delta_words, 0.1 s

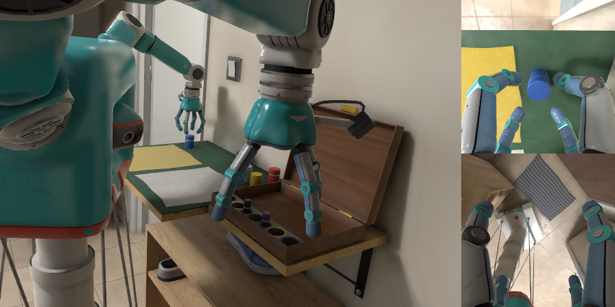R 64 187 438, -1 100 -1, -84 -1 -54, 126, tips 0 -73 123, 72 0 123, 0 72 123, -72 0 123. L -129 354 1466, -2 100 0, 21 0 98, 54, tips 0 33 123, 34 0 123, 0 -34 123, -33 0 124. Base. Camera 427, 2 29 96, 100 -8 0

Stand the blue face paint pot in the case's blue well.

L right 4 down 18 near 3 close 22t500488500i487500500m500512500r513500500 B500500500
